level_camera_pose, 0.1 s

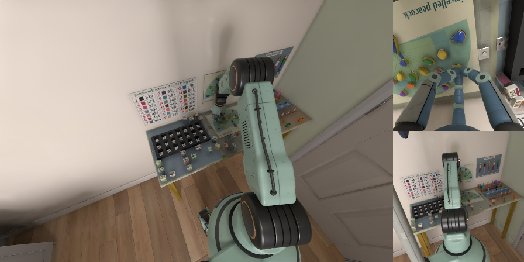R 141 699 609, 0 100 1, -94 0 33, 0, tips 0 -5 146, 6 5 148, -7 5 148. Base. Camera 1533, 0 81 59, 100 0 0
R535675402500600501406500533000t500500500i500500500m500500500 B500500500

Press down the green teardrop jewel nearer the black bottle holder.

R535676402500600500406500533008t500515491i480487485m519488485
